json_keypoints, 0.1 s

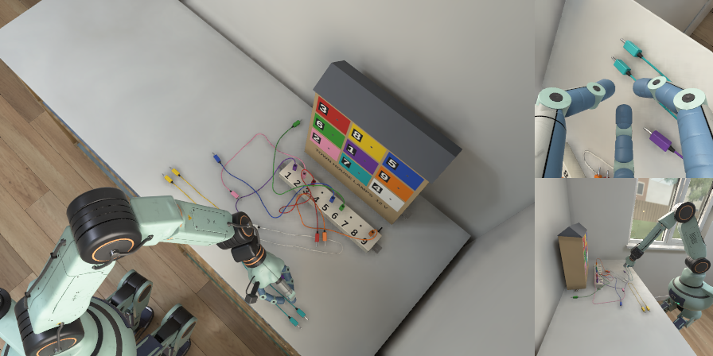R 330 -377 54, -8 -70 -71, 10 71 -70, 22, tips 0 -19 146, 17 9 147, -17 10 146. Base. Camera 143 -432 1284, 31 21 -92, 58 -81 1
{"arm": {"points": [339.1, -293.2, 139.4, 327.5, -391.6, 68.5, 331.6, -361.6, 38.8], "thumb": [0.0, -18.8, 146.4], "index": [16.9, 9.4, 146.9], "middle": [-16.8, 9.8, 146.4]}, "base": [0.0, 0.0, 0.000]}

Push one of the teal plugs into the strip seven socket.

{"arm": {"points": [338.0, -299.9, 134.9, 326.3, -398.4, 64.1, 330.5, -368.0, 34.2], "thumb": [0.0, -18.9, 146.4], "index": [16.8, 9.3, 146.9], "middle": [-16.9, 9.9, 146.4]}}
